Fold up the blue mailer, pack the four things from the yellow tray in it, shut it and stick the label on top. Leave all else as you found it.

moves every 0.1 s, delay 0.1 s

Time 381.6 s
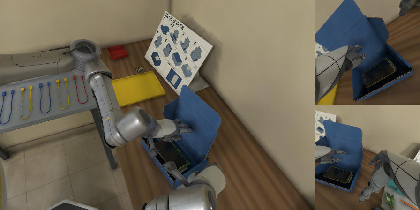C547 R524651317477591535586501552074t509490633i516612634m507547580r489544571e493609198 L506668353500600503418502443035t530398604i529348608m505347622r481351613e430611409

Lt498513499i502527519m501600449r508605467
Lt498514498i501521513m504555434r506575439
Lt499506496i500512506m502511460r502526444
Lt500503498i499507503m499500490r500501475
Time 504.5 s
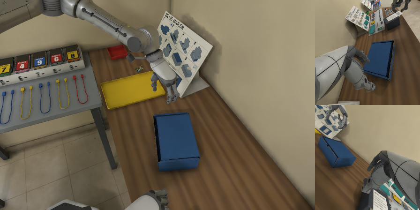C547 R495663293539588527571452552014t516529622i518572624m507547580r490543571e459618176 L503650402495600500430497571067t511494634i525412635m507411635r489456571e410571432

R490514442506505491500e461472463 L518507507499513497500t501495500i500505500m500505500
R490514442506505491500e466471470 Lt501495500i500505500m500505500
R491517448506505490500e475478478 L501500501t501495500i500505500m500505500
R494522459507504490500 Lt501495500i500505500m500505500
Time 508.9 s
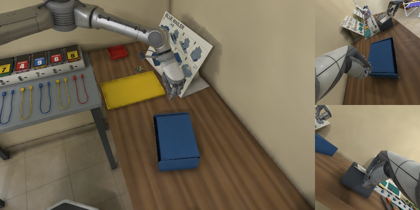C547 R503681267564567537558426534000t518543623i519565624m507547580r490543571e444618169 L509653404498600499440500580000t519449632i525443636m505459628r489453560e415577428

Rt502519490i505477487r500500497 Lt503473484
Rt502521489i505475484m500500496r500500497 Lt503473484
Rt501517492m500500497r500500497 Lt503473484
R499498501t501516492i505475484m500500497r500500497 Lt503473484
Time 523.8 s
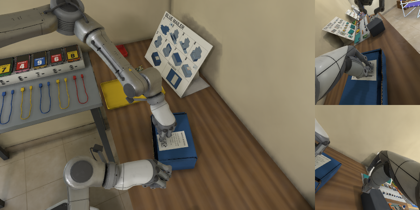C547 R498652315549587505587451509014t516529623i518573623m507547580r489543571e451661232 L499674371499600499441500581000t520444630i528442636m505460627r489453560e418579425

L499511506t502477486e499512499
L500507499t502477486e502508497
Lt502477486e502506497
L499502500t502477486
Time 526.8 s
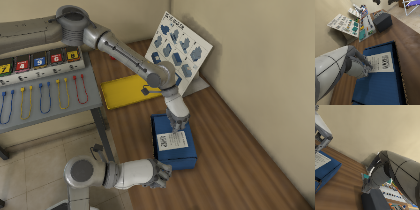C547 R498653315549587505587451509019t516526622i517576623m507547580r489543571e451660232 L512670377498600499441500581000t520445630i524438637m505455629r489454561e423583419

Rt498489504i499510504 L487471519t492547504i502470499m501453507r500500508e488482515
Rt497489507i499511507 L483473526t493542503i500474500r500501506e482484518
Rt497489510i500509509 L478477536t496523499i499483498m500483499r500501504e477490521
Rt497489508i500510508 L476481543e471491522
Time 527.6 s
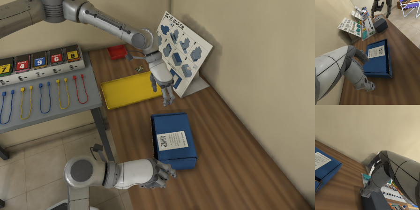C547 R498653316549587505587451509051t511505634i516596635m507547580r489543571e451660232 L496651407499600499441500581076t511495634i526404635m507403635r489457571e402572436

Rt500501500 L479485534
L485490523
L493494511
L498498502
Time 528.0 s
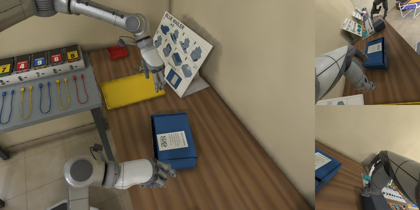C547 R498653316549587505587451509050t511506634i516596635m507547580r489543571e451660232 L489647418499600499441500581075t511495634i526404635m507403635r489457571e395570440

hold
L500499498500500500500
hold
L499499499
hold
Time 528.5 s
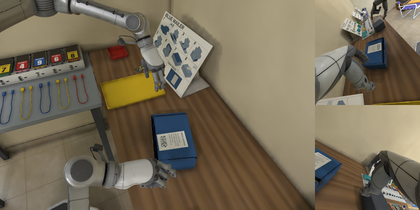C547 R498653316549587505587451509050t511506634i516596635m507547580r489543571e451660232 L489647418499600499441500581075t511495634i526404635m507403635r489457571e396570440

hold
R499499498 L500499498
hold
hold
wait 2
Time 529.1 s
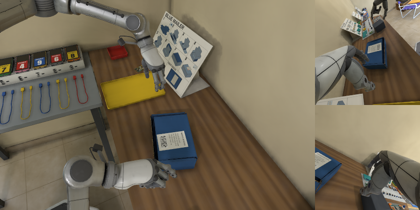C547 R498653315549587505587451509050t511506634i516596635m507547580r489543571e451660232 L490647418499600499441500581075t511495634i526404635m507403635r489457571e396570439

hold
hold
hold
hold
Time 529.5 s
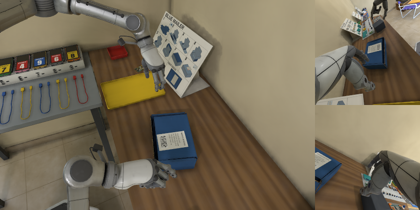C547 R498653315549587505587451509050t511506634i516596635m507547580r489543571e451660232 L490647418499600499441500581075t511495634i526404635m507403635r489457571e396570439

hold
hold
hold
hold
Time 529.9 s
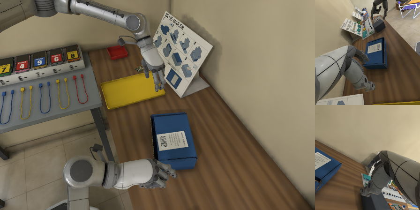C547 R498653315549587505587451509050t511506634i516596635m507547580r489543571e451660232 L490647418499600499441500581075t511495634i526404635m507403635r489457571e396570439

done
